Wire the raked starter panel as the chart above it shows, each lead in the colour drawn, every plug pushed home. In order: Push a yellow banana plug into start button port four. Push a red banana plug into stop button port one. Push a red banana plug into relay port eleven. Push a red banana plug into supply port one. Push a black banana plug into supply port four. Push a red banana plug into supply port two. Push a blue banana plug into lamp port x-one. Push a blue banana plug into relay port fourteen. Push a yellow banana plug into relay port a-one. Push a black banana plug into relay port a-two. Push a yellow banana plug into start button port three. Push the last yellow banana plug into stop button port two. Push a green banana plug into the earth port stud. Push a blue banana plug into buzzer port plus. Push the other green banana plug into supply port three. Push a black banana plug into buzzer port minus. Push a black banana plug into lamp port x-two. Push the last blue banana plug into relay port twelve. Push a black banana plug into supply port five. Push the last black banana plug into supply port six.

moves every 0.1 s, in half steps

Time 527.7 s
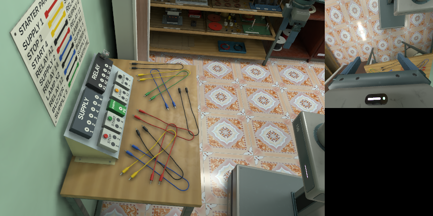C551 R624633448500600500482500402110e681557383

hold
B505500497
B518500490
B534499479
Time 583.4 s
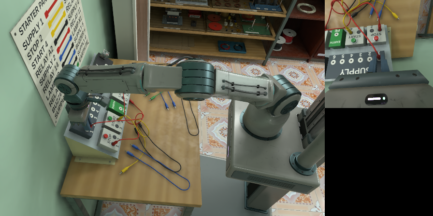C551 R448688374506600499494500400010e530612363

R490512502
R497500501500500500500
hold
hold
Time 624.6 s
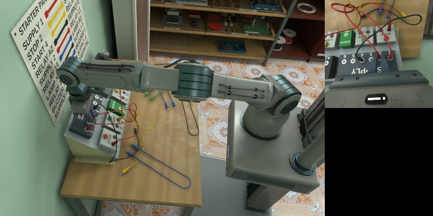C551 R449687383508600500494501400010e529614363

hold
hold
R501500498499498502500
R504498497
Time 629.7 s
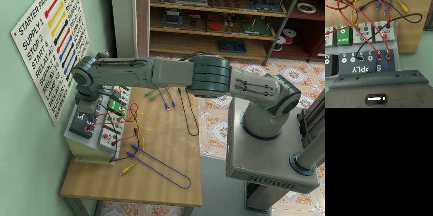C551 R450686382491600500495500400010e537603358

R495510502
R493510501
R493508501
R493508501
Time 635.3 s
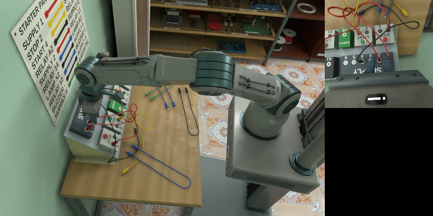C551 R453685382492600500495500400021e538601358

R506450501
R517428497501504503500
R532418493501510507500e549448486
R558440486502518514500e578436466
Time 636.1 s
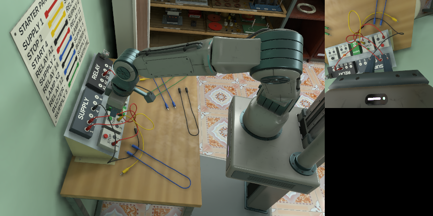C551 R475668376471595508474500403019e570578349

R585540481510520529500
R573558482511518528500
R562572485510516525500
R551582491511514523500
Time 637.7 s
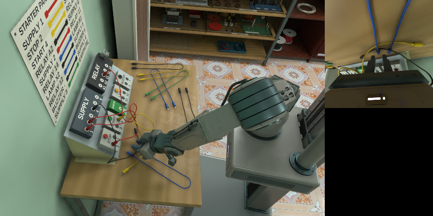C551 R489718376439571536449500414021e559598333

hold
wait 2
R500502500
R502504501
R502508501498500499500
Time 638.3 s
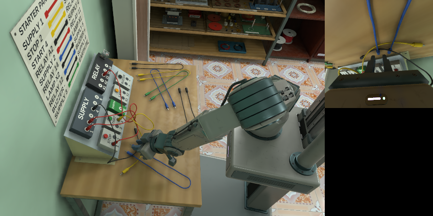C551 R489718376439571536450500414021e559598333

R502510501
R500512500
R500512500
R500512500
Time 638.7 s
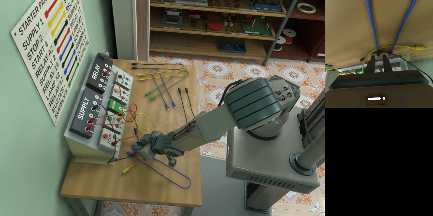C551 R489721376439571535449500414021e557599334

R499512502
R500510500
R500510500
R500500500
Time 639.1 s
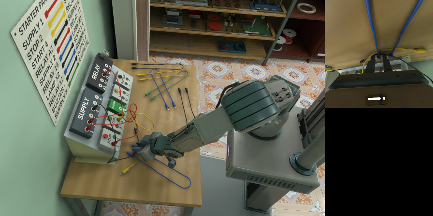C551 R489722376439571536449500414021e556601334

hold
hold
hold
hold
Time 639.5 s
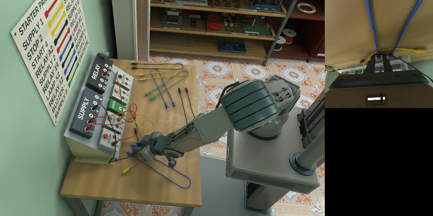C551 R489722376439571535449500414021e556601334

hold
hold
hold
hold
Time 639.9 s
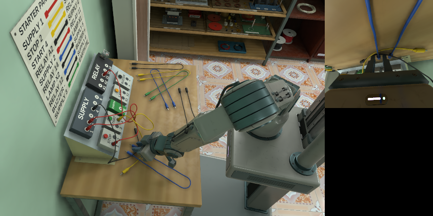C551 R489722376439571535449500414021e556601334

hold
hold
hold
R500500500500500500494
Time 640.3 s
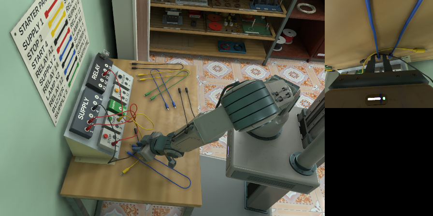C551 R489722376439571535449500414021e556601334

R499498502
R496498503
hold
R496500503
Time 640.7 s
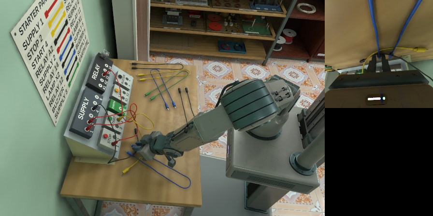C551 R489722376439571535449500414015e556600334

R497504501
R498510499500500500503
R500512500
R500500500
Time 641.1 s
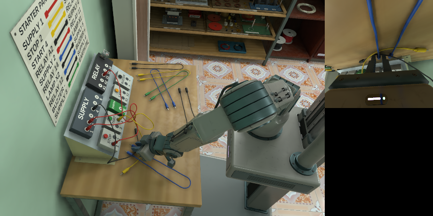C551 R488722376439571536449500414018e555601334

hold
hold
hold
hold
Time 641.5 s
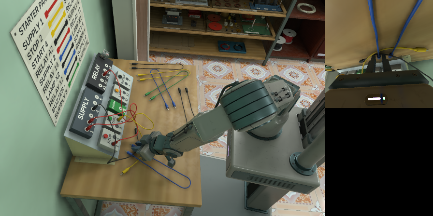C551 R488722376439571535450500414018e555601334

hold
R500500500500500500482
hold
hold
hold
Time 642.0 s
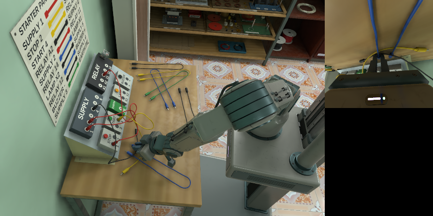C551 R488722376439571536449500414010e556601334

hold
hold
R512480494
R527456491
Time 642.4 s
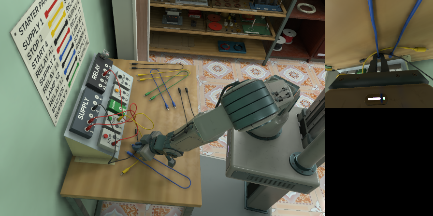C551 R489721376439571535450500414010e557599334

R545436488497500496500
R552426489495498491500
R531418506491494482500
R506416525487490476500
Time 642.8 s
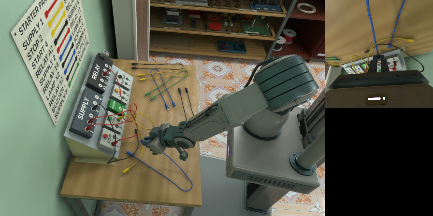C551 R498707374442575533451500413010e571584339

R488418543483488470500
R482422551484486468500
R480432561486486469500
R477442571487484467500
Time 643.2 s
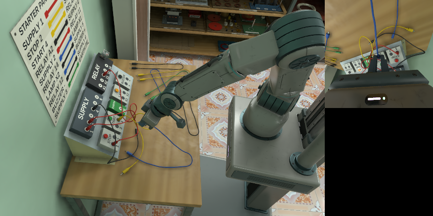C551 R494688385460590517461500408010e576571356

R474454578487484467500
R471466584487484467500
R469480587490484466500
R469494592491482467500
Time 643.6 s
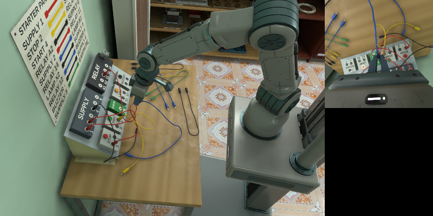C551 R488680403482598505473500404010e564572369

R469510592494482471500
R470522590495482473500e408560545
R468536585496480476500e410568545
R468548576497480479500e419572550
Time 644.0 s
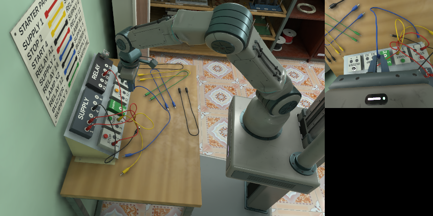C551 R481684422503600499487500401010e545585379

R471558555498486486500e437566539
R475560530501490494500
R481550511
R488536503
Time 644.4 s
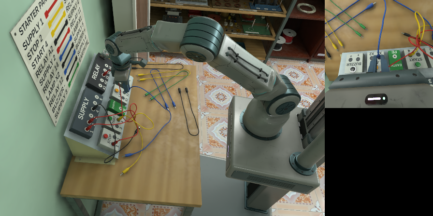C551 R476697430510599500495500400010e534597385

R493518501
hold
hold
hold
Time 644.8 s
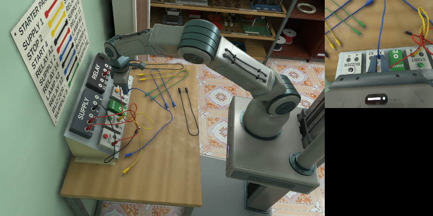C551 R475699430509600500495500400010e533598386

R500502500
R500506500
R500508500
R502510501
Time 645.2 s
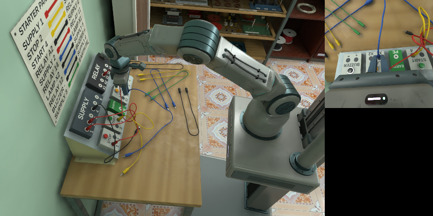C551 R475700430509600500495500400010e532599386

R502512501
R500512500
R496510498
R494508499
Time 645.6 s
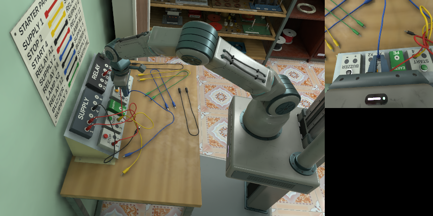C551 R475702430510600500495500400010e531600386

R493508501
R493508501
R493510501
R493512501
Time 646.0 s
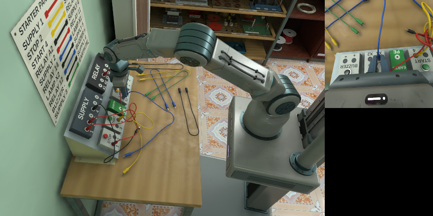C551 R473704430510600500495500400010e530602387

R491512500
R491512500
R500500500500500500500
hold
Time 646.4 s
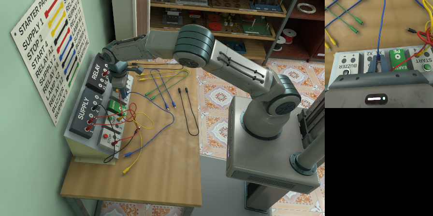C551 R473705430510599500495500400010e530603387

hold
hold
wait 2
R500500500
R500504500
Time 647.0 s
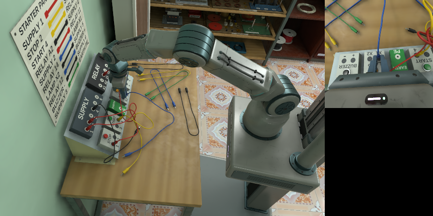C551 R473705430510600500495500400010e530602387

R500508500
R497512501
R493514501
R490518502499500502500
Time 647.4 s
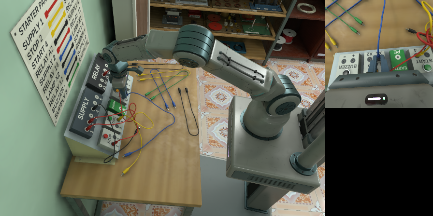C551 R473705430511599499495500400010e529603387

R488520501
R488520501
R488522501
hold
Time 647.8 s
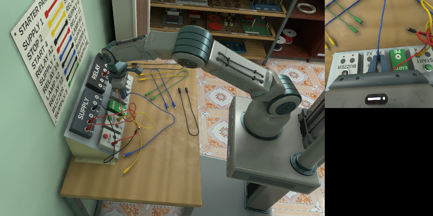C551 R472706430511599499495499400010e529605388

R488520501
hold
hold
R493512501501500503500
R499502502499500502511
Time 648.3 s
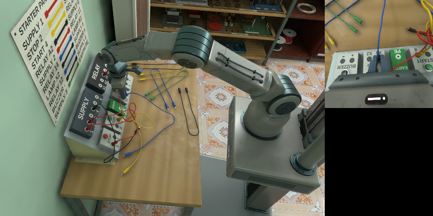C551 R472706430511599499495499400010e529605388

R502500501
R502498501
R503478499502500501500
R504454500
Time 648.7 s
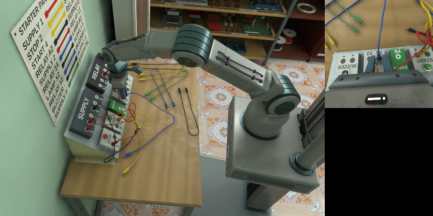C551 R472705430511599499495499400021e529603388

R507426499
R509406500
R512398494502498501500e537450487
R514400485501496503500e543448480
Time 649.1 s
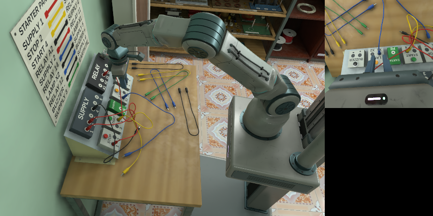C551 R474686430510599500495500400021e536593386

R519426456499488511500e556440471
R524462427499480520479
R527488406499478526500
R527498398499480530500
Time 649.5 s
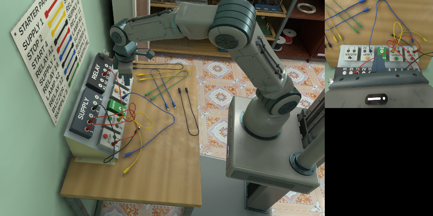C551 R479676416497600499508500400000e551579379

R526504399497482534500
R526508399494482535500
R523520400492482536500
R521534406492482536500
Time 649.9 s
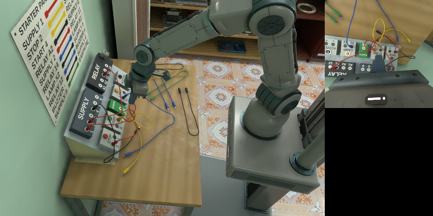C551 R485678393471596493522500402000e569568378

R515532432493488528500
R508522464497494516500
R504516482497496510500
R502514486497496507500
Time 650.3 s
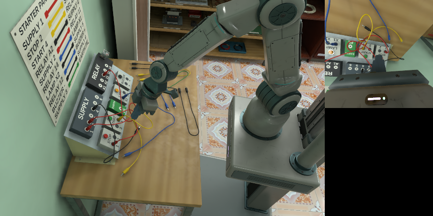C551 R487683383458590488528500404000e572566383

R502512487497498505500
R502512486497498507500e494502513
R503514484497496507500e493502519
R504514487499496506500e492502525
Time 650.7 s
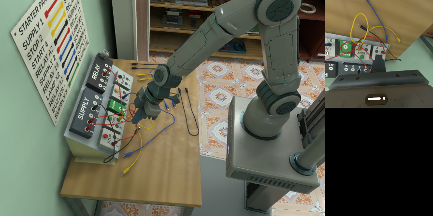C551 R488686380454587485530500405000e570566387

R502514486498498508500e492504525
R503514484497498507500e491504524
R509522482497496505500e485508495
R508530479496494509500e478512454
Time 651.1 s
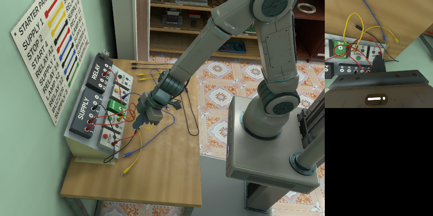C551 R489690377450585483532499405000e568567390

R503532475496494513500e473520436
R500532478497496516500
R501534480495496515500
R502556472492492521500e444554418
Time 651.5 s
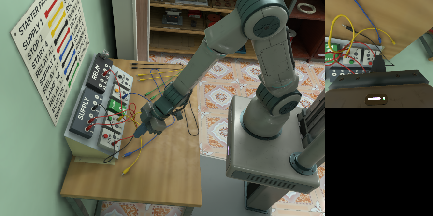C551 R490697372442578478536499407000e562572377

R500578467490490526500e422592385
R484578473493492523500e424606386
R468562484495496515521e441598414
R462544495497498507500e460570450
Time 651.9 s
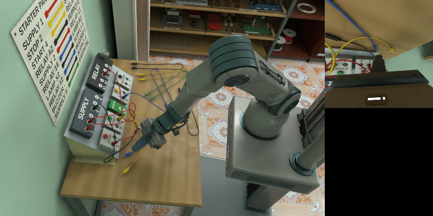C551 R487713366433567470541500409006e547592356

R468530498
R480514499
hold
R500500500
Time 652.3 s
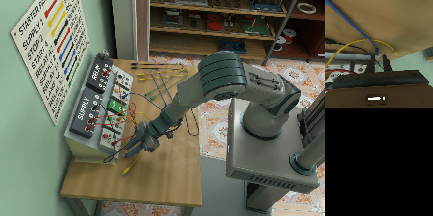C551 R482717366432567470541500409021e543598353

hold
hold
R501502503500496500500
R502506505500492500500
R501508507500488500500
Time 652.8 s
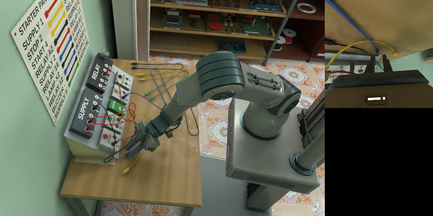C551 R482718367433567467544500410021e542599354

R501508507500488500500
R501508507500490500500
R503510504
R502510501
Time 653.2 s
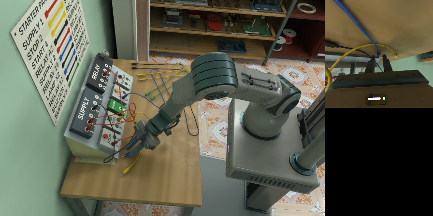C551 R482720368435567463550500413021e539601356

R500512500
R500512500
R500512500
R500510500
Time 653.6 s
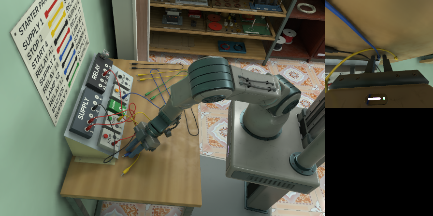C551 R482722368435567463549500413021e538603355

R500510500
R500500500
hold
hold
hold
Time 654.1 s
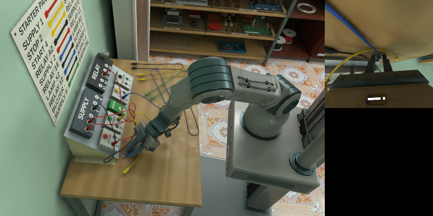C551 R482722368435567463549500413021e538604355

hold
hold
R500500500500500500479
hold
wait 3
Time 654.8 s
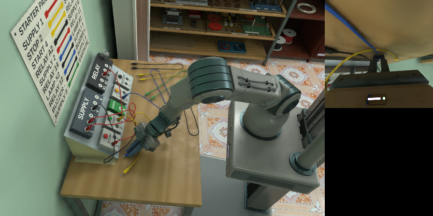C551 R482722368435567463549500413010e538604355

R508484497
R521462497
R539440497501500498500
R552426498503502495500
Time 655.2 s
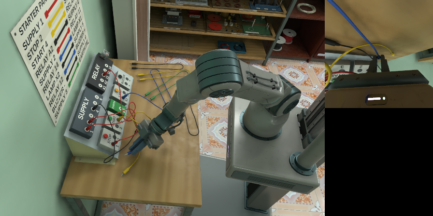C551 R487715367435567463549500413010e543596356

R541418511505506489500
R514414531509508482500
R492416549511510477500
R482420560511512477500
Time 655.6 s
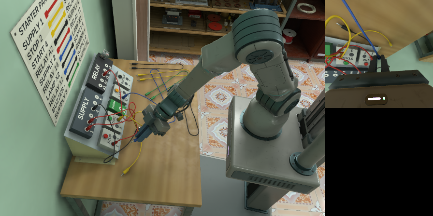C551 R491697372442576471545500411010e561576366

R481428564510512478500
R478438565509512480500e537470547
R475446566509512480500e518490509
R474450574508512479500
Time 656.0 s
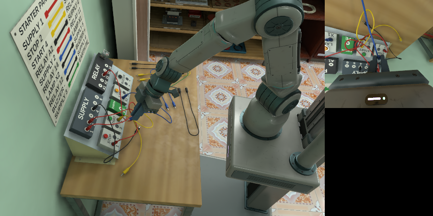C551 R486683387453586481537500407010e570568375

R471454584507512477500
R471462593508514475500
R470470594509514476500
R468478595507514477500
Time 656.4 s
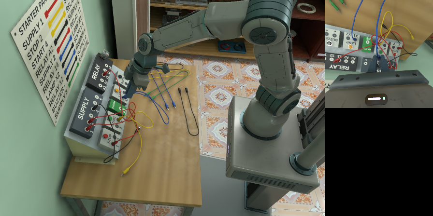C551 R480674405467594491528500404010e563572373

R467484597506514478500e426548507
R466494599505512480500e423554517
R467498597505512480500e424558530
R466500599502514481500e426562544
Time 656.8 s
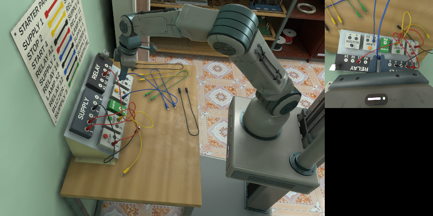C551 R473672424480598496519500402010e547584377

R464500598502516481500
R465500596501516483500
R463500595501516483500
R463504595501518485500
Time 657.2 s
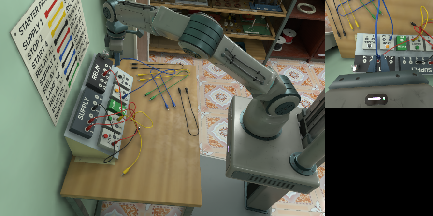C551 R464672448496600499506499400010e532599391

R463514587502518487500
R465532559502512492500
R469546532500508496500
R478544514
